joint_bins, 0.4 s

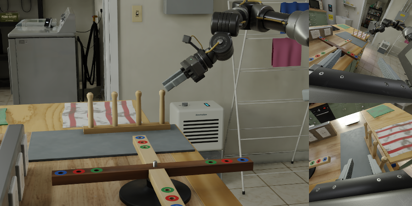R joints 121 80 -122 135 -57 -46 -35, 512 -469 1085, 80 -18 -57, -22 -98 0, 44. L joints 37 56 -5 135 -58 20 -88, 423 188 1199, 23 -94 -24, -97 -25 4, 110. Torso joints 769. Camera 1012 909 1389, -30 -92 -24, -95 31 0

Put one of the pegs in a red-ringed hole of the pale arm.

127 172 140 111 150 152 63 101 128 128 128 127 128 128 127 255 128
